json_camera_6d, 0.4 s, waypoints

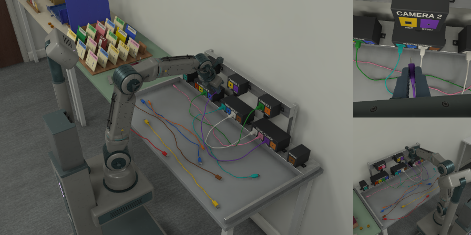R 193 -131 1852, 38 47 80, 70 43 -58, 9. Base. Camera 1279, -2 -79 -62
{"arm": {"position": [0.193, -0.131, 1.852], "rotation": [0.611, -0.775, 0.163, 0.697, 0.428, -0.576], "gripper": 0.009}, "base": [0.000, 0.000, 0.000]}

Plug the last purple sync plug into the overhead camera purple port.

{"arm": {"position": [0.240, -0.132, 1.862], "rotation": [0.709, -0.702, 0.069, 0.553, 0.493, -0.672], "gripper": 0.000}, "base": [0.000, 0.000, 0.000]}
